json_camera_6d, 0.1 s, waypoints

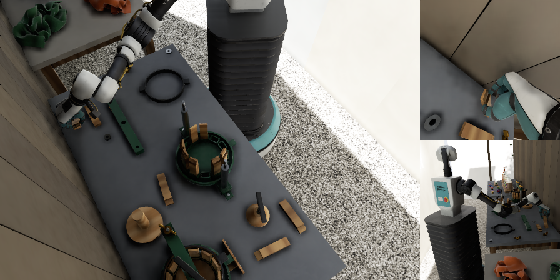R -505 -60 1214, -8 34 94, -87 44 -24, 14, tips 15 26 124, 15 67 125, 7 43 72, -10 40 64, -22 39 58. Base. Camera 1104, -1 -48 -87
{"arm": {"position": [-0.505, -0.060, 1.214], "rotation": [0.495, 0.829, -0.261, -0.865, 0.443, -0.235], "gripper": 0.014, "thumb": [0.015, 0.026, 0.124], "index": [0.015, 0.067, 0.125], "middle": [0.007, 0.043, 0.072], "ring": [-0.010, 0.040, 0.064], "little": [-0.022, 0.039, 0.058]}, "base": [0.000, 0.000, 0.000]}

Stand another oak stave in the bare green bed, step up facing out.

{"arm": {"position": [-0.507, -0.067, 1.211], "rotation": [0.502, 0.823, -0.267, -0.861, 0.447, -0.240], "gripper": 0.012, "thumb": [0.015, 0.027, 0.123], "index": [0.015, 0.065, 0.125], "middle": [0.007, 0.043, 0.073], "ring": [-0.010, 0.040, 0.065], "little": [-0.021, 0.039, 0.058]}, "base": [0.000, 0.000, -0.001]}
